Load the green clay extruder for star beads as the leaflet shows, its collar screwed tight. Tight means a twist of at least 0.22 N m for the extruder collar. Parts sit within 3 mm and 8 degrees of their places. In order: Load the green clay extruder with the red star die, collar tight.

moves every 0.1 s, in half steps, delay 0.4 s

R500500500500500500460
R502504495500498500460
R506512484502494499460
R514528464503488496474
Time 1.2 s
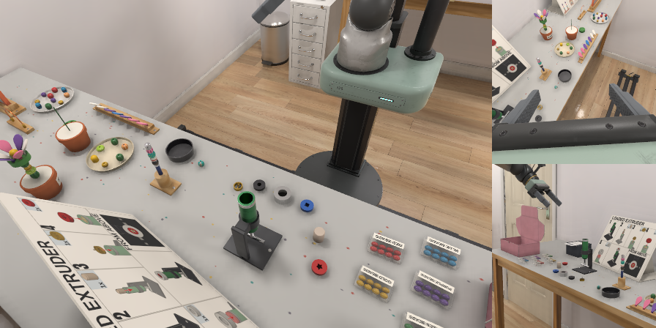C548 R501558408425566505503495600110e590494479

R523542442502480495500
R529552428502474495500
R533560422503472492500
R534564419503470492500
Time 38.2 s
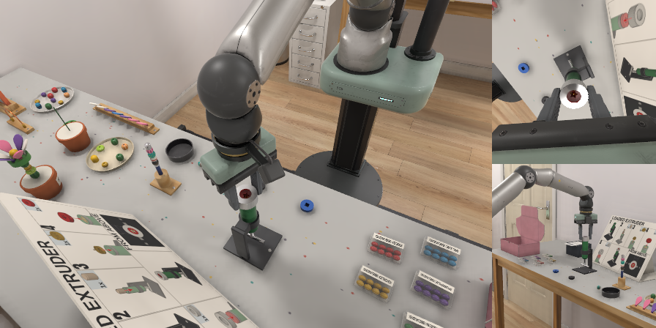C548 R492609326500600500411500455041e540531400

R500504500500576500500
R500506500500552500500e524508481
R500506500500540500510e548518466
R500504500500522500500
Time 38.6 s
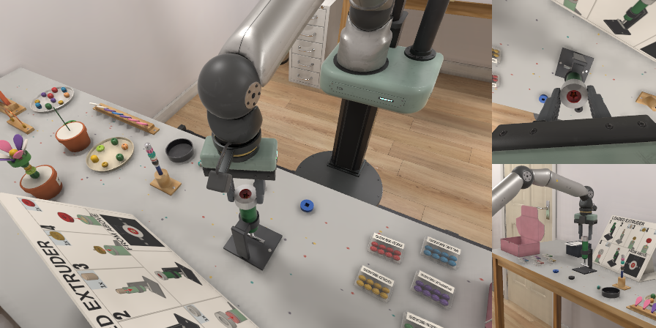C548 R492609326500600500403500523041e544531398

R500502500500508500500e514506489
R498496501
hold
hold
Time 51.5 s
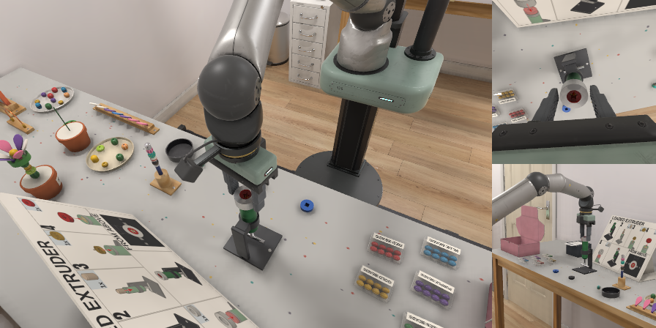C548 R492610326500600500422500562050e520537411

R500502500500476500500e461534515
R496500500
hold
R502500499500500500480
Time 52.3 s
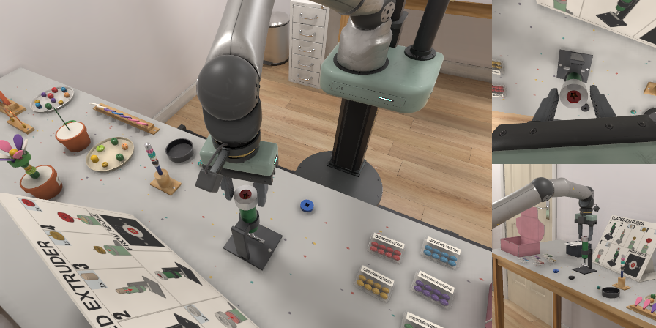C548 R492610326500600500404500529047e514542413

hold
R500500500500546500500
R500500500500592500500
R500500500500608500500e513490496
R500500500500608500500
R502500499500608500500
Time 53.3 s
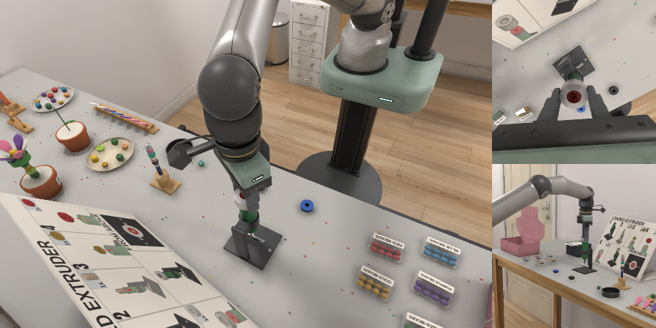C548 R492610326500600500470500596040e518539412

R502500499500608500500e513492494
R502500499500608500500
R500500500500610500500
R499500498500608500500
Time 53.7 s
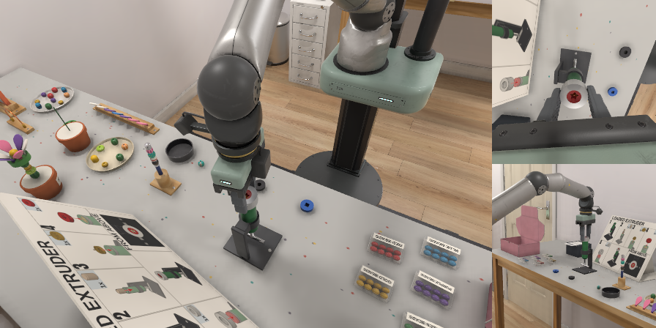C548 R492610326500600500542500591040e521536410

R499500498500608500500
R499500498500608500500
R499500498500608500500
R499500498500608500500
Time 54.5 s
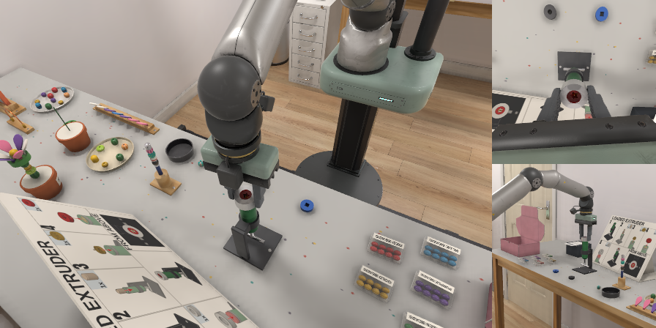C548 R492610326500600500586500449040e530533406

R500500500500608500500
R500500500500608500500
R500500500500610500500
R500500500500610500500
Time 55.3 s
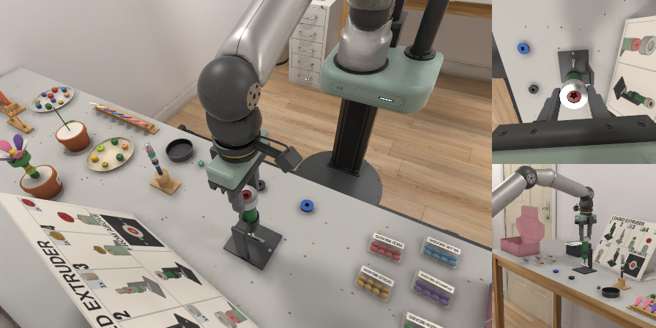C548 R492610326500600500433500426040e539531400

R500500500500582500500
R500500500500570500500
R501500502500556500500
R501500502502534499500
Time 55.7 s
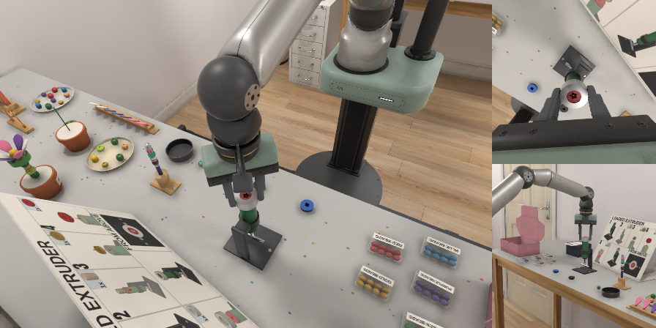C548 R492610326500600500401500488040e542531398

R500500500502514499500
R500500500500506500500
hold
hold
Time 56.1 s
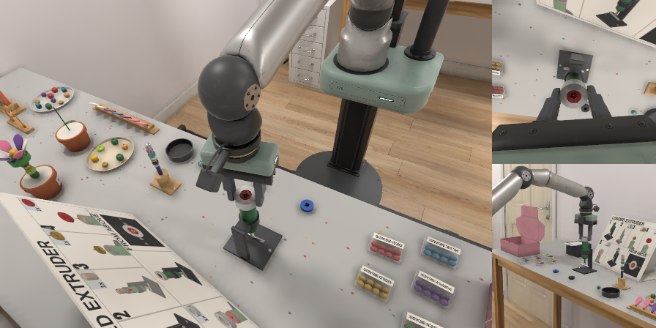C548 R492610326500600500405500532041e545531397

R500500500500504500523
hold
R500500500500502500500
hold
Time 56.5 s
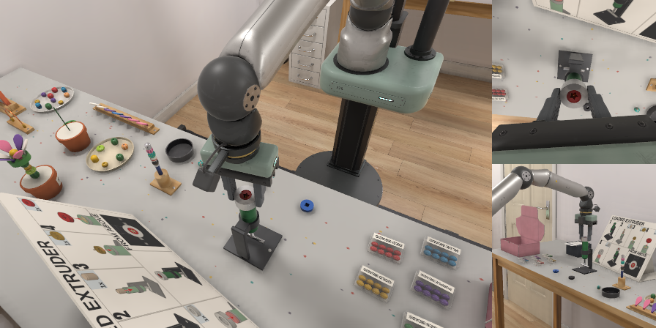C548 R492610326500600500406500534041e545531396

R500498500
R500488500
R501476502
R503454505e501482515
R508436512e504472522
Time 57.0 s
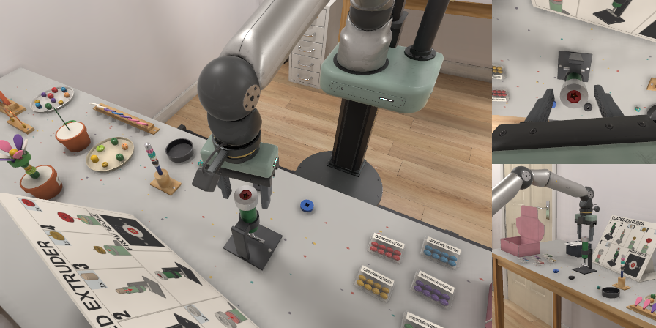C548 R492610326500600500406500535064e545531396

R516436528
R524446540
R521462534
R512480521
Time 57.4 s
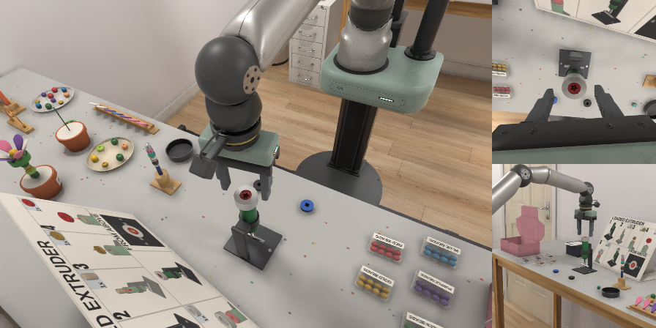C548 R493602327500600500406500535064e546529398

R506492508
hold
hold
hold
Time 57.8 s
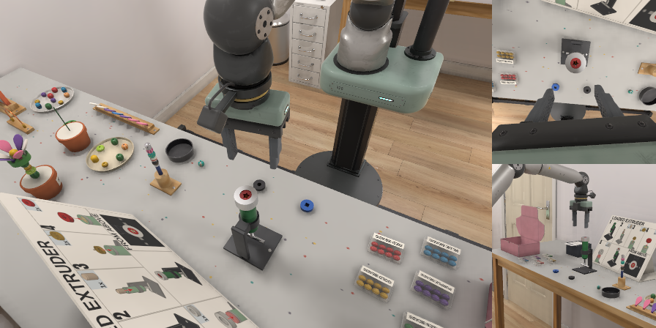C548 R497592334500600500406500535064e550520405

hold
hold
hold
hold
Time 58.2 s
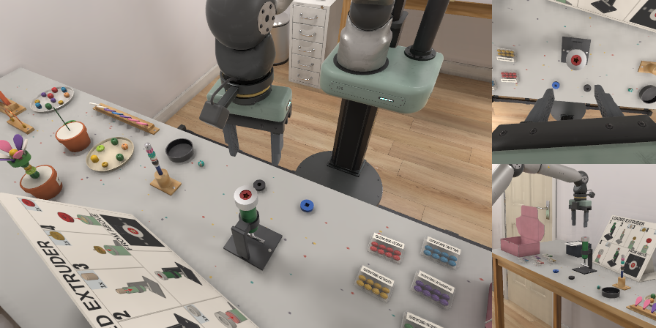C548 R498591334500600500406500535064e551519406

hold
hold
hold
hold
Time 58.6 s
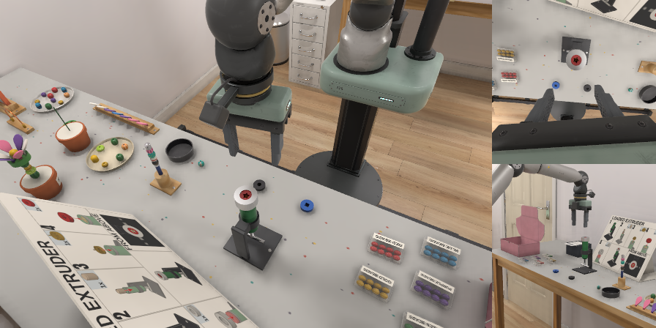C548 R498591334500600500406500535064e551519406

hold
hold
hold
hold
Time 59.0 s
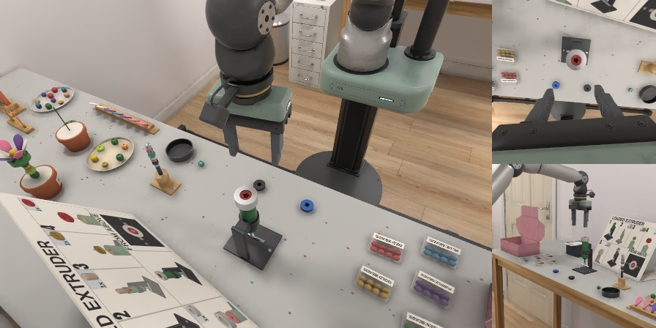C548 R498591334500600500406500535064e551519406

done
